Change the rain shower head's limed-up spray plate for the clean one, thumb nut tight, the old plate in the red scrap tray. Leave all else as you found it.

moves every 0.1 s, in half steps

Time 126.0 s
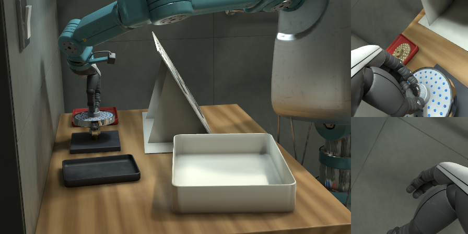C515 R591604730464584541479450584070t515504625i521589625m504590625e686579673 L442589608500600500499500400021t515471624i521434625m504436624e494517547

L500500500500492500500t500497499i500503499m500501499
L500500500500478500500t500501500i500499500m500499500
L500500500498462500500t500501500i500498500m500498500
L500500498498450500500t500501500i500498500m500498500
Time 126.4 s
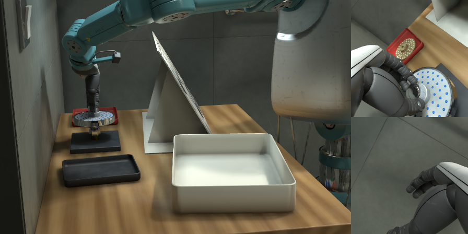C515 R592604730464584541479450584070t515504625i521589625m504590625e686579673 L442589608500600500514500401025t514473624i522433625m504434624e495516545

L500500498500440500500t501502500i500498500m500498500
L500500500500436500500t501504500i499496500m500496500
L502500500500438500500m500497500
L502500502502440500500t500502500m500499500
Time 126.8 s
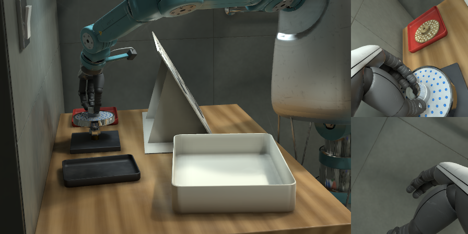C515 R592604730464584541479450584070t515504625i521589625m504590625e686579673 L442589608501600499554499416032t515477624i521429625m504430624e499512540

L500498502502442500500t500501500m500499500
L500498502500440500500m500499501
L498500500500432500500i500501500
L498500502500424502500
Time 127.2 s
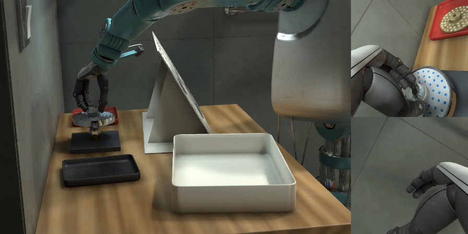C515 R592604730464584541479450584070t515504625i521589625m504590625e686579673 L443589608501600500585499447033t515477624i521428625m504429625e499511540

L498500500500416502500
L496498500500406502500m500499500
L498500500500398500500
L498500500500392500500
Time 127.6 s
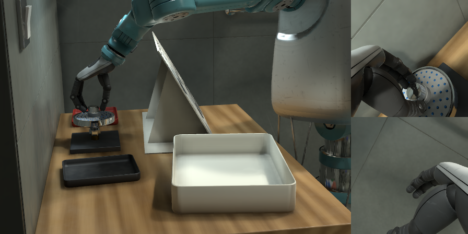C515 R592604730464584541479450584070t515504625i521589625m504590625e686579673 L442589608500600501599500510033t515477624i521429625m504429625e494517546

L500500500498392500500e459540575
L500500500498392500500
L500500502498392500500t500496500i500504500m500505500
L502504500498392498500i500505500
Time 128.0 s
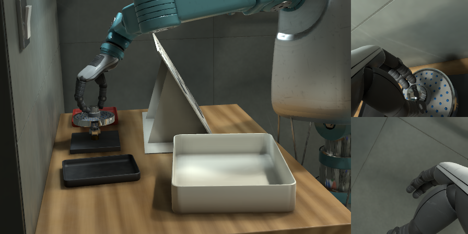C515 R592604730464584541479450584070t515504625i521589625m504590625e686579673 L442589608499600501564500577032t515477624i521430625m504429625e487525562

L502502500498404498500t500496500i500505500m500505500
L502500500498428498500t500501500i500505500m500505500
L502500500500456498500t501497500i500502500m500501500
Lt502487497i500507498m500503499
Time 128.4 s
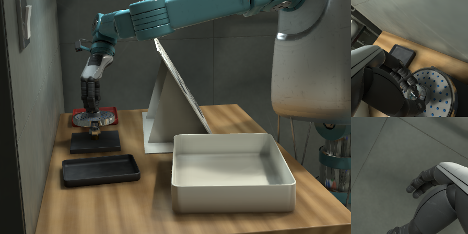C515 R591604730464584541479450584070t515504625i521589625m504590625e686579673 L442589608500600500515500599025t515475624i521435626m504435625e484529573

L500500500500506500500t502481495i500511496m500504498
L500500500500530500500t501487496i500508497m500502498
L500500498500554500500t501486496i499510497m500502499
L500500498500578500500t501485496i499511497m500503499
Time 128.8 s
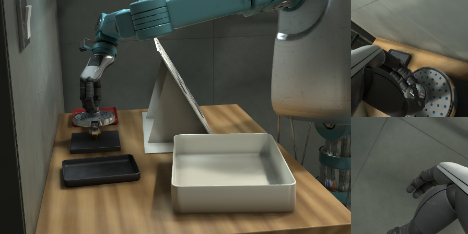C515 R592604730464584541479450584070t515504625i521589625m504590625e686579673 L442589608500600500533500594021t515472624i521435625m504436624e485528570

L500500498500594500500t501482495i499512496
L500500498500602500500t502480493i499514495m500504498
L500500498500602500500t502477492i499515494m500505498
L500500498500602500500
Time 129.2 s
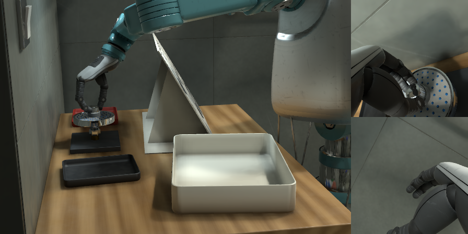C515 R592604730464584541479450584070t515504625i521589625m504590625e686579673 L442589609500600500586500551020t516472624i521435625m504437624e490522555

L500500498500602500500
L500498498502604500500
L500498498502600500500
L500500498502592500500
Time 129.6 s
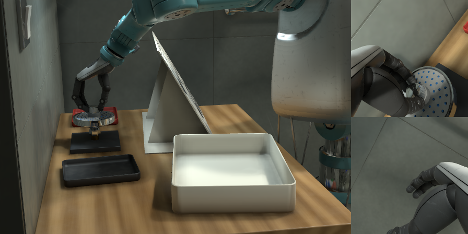C515 R592604730464584541479450584070t515504625i521589625m504590625e686579673 L442589609500600500598499481020t516471623i520435625m504437624e497514543

L500500498500586500500
L500498498500576500500t500479493i500517495m501505498
L500498498502564500500e506500490
L500500498502558500500
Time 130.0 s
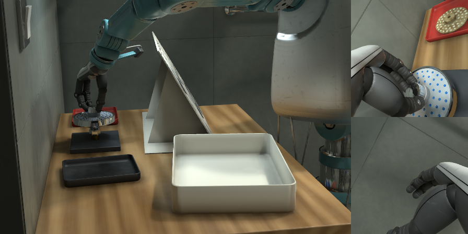C515 R591604730464584541479450584070t515504625i521589625m504590625e686579673 L442589608500600499574499432020t516470623i521434625m504436624e500511540

L500500500502558500500
L500500500500556500500
L500498500500550500500
L500498500500542500500
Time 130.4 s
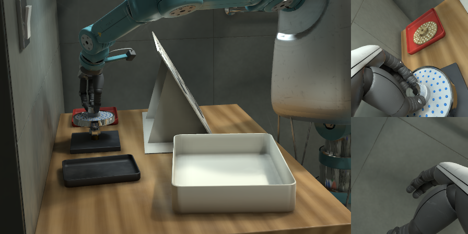C515 R591604730464584541479450584070t515504625i521589625m504590625e686579673 L442589608500600500543500410020t518470623i521434625m504437624e498513541

L502498502500524500500t496480493i499518494
L502498502500510500500
hold
hold
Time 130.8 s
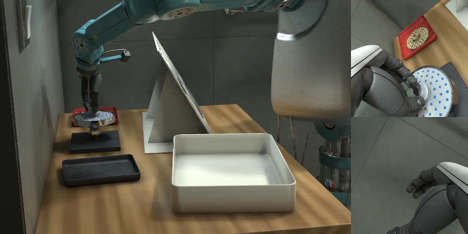C515 R591604730464584541479450584070t515504625i521589625m504590625e686580673 L442589608500600500533500406020t516470623i521434625m504438624e497514542

L504498502500502500500
L504498502500510500500
L504498502500518500500
L504498502500516500500
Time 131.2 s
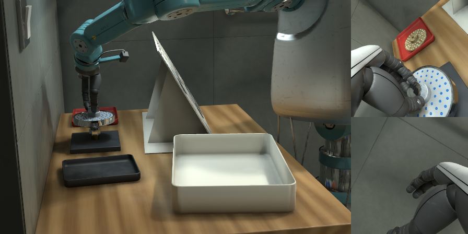C515 R591604730464584541479450584070t515504625i521589625m504590625e686580673 L442589608500600500528500404020t516470623i520434625m504438624e497514543

hold
hold
hold
L506498502500522500500t497480493i500519493m501503499
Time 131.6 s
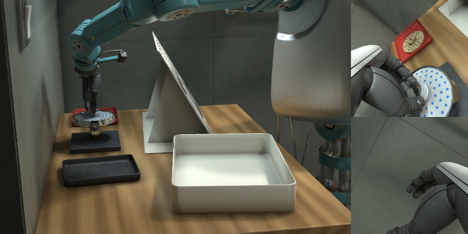C515 R591604730464584541479450584070t515504625i521589625m504590625e686580673 L442589608500600500525500403020t516470623i520434625m504438624e497514543

L506498502500538500500
L506498502500530500500
hold
hold
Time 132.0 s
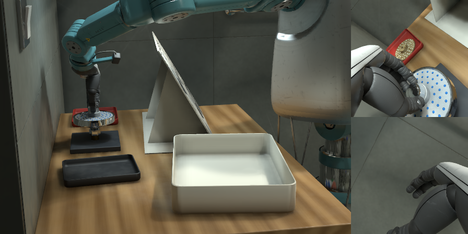C515 R591604730464584541479450584070t515504625i521589625m504590625e686580673 L442589608500600500508500400020t516471623i521435625m504436624e495516545

Lt496480493i499517494m500505498
hold
L500500500500512500500
L500500500500528500500
L500500500500530500500
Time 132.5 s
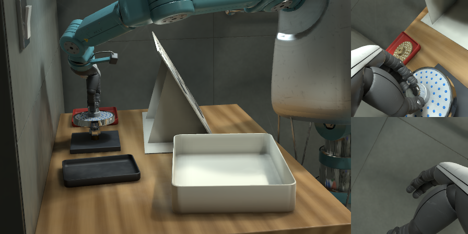C515 R592604730464584541479450584070t515504625i521589625m504590625e686579673 L442589608500600500499500400020t516471623i521435625m503437624e494517547

L500498500500518500500
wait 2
Lt496485495i500513496m501504498
L500498500t498495499i500504499m500501500
L500496500t500501500i500499500m500499500
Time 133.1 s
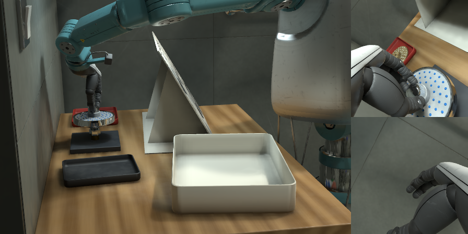C515 R591604730464584541479450584070t515504625i521589625m504590625e686580673 L442589608500600500492500400021t517471624i521435625m503437624e493518548

L500492500t499501500m500498500
L500480500t499501500i500498500m500498500
L500466500t499502500i500498500m500498500
L504452500500502502500t500505500i500494500m500494500
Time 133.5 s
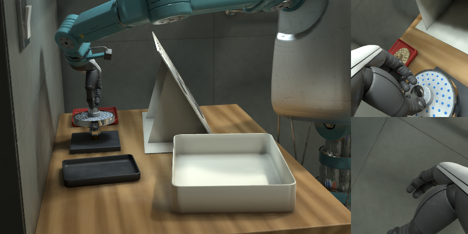C515 R592604730464584541479450584070t515504625i521589625m504590625e686579673 L442585608500600501492501400025t517473624i521432625m503434625e494517547

L510442498500502506500t499511500i500489500m500488500
L528434493503508520500t499515500i500485500m501484500
L548430490505514534500t499517500i500483500m501483500
L558430488505516540500i500489500
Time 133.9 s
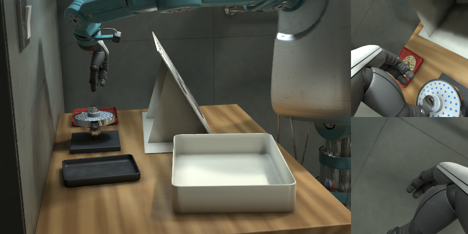C515 R591604730464584541479450584070t515504625i521589625m504590625e686580673 L447572607486599502486500401057t515489624i521416625m504417625e501510538

L558434488505516540500t500507500
L550444490505516536500
L542454491503514530500e555482462
L532466495501510522500m500499501
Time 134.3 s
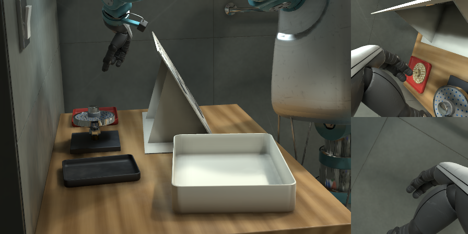C515 R592604730464584541479450584070t515504625i521589625m504590625e686579673 L457559605460592508476498403069t515496624i521411625m504412625e515502527

L524476497501506516500
L512488498
hold
L500500500500500500500
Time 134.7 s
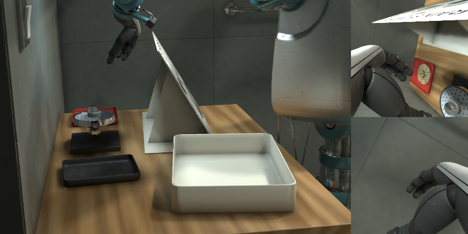C515 R592604730464584541479450584070t515504625i521589625m504590625e686580673 L460556605454588509473496404070t515496624i521411625m504411626e519501525

hold
L500500500
hold
hold
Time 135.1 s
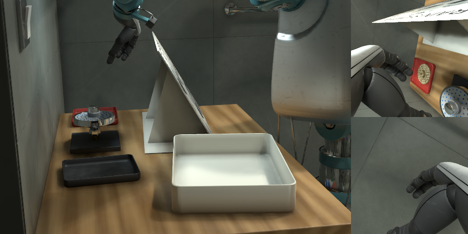C515 R592604730464584541479450584070t515504625i521589625m504590625e686580673 L460556605454588509474496404070t515496624i521411625m504411626e519501525

hold
hold
hold
hold
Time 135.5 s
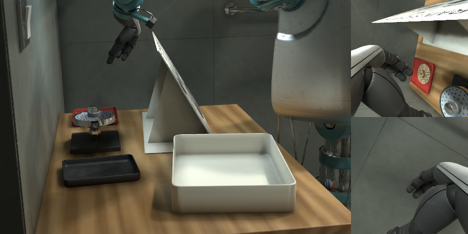C515 R592604730464584541479450584070t515504625i521589625m504590625e686580673 L460556605454588509474496404070t515496624i521411625m504411626e519501525

done
